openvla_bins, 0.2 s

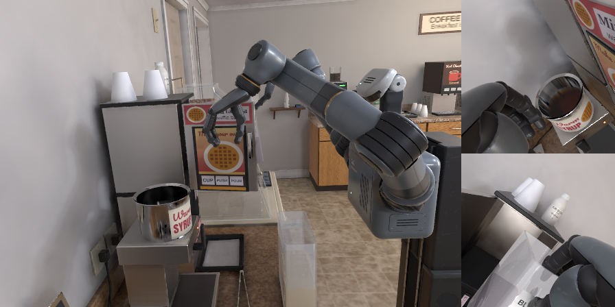R 82 -170 1134, -37 88 29, -92 -40 6, 1, tips 14 38 123, 24 55 123, 6 57 123, -14 61 122. L -10 -37 851, 7 96 27, 100 -5 -7, 36, tips 17 -20 124, 26 -73 125, 6 -73 125, -15 -74 121. Camera 712, -6 -96 -27

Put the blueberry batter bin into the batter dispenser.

123 129 127 131 131 130 0 128 128 128 128 128 128 128 128 128 128 128 128 128 128 128 128 128 128 97 128 128 128 128 128 128 128 128 128 128 128 128
